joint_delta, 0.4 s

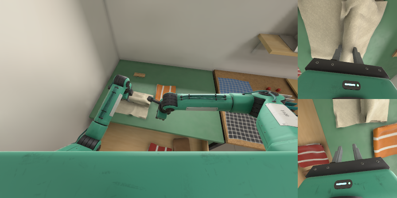R joints 60 35 -94 116 48 -69 9, 462 -58 853, 18 20 -96, 96 -23 14, 34. L joints 24 7 -22 89 14 -98 99, 615 147 819, 17 -5 -98, 96 -23 17, 36. Torso joints 725. Base. Head 0 55. Camera 128 0 1505, 57 0 -82, 0 -100 0

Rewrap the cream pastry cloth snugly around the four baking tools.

L466510502539481578501495 B500500500
